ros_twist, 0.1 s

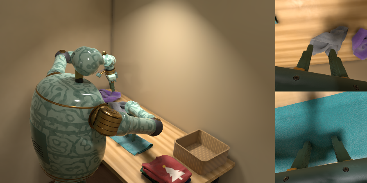R 439 41 22, -1 1 -100, -4 100 1, 46. L 525 358 213, 17 1 -99, 34 94 7, 35. Base. Camera -548 -1109 1041, 60 68 -42, 76 -64 6

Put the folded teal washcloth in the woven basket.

right_twist: {linear: {x: 0.003, y: 0.002, z: -0.015}, angular: {x: 0.00, y: 0.00, z: 0.00}}
right_gripper: {position: 0.046}
left_twist: {linear: {x: 0.000, y: 0.000, z: 0.000}, angular: {x: 0.00, y: 0.00, z: 0.00}}
left_gripper: {position: 0.035}
cmd_vel: {linear: {x: 0.000, y: 0.000}, angular: {z: 0.00}}
